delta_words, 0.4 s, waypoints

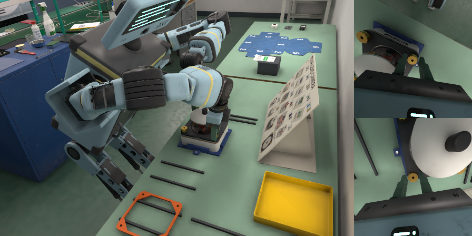R 96 613 822, -4 99 12, 34 -10 93, 31. L 35 614 990, 4 99 -11, 25 10 96, 31. Base. Camera 700, -4 55 84, 100 7 0

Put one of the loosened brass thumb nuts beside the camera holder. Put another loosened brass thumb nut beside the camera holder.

R down 4 away 2 tipnear 7 cw 42 tipleft 1 close 4 L down 4 near 1 tipaway 7 cw 42 close 4
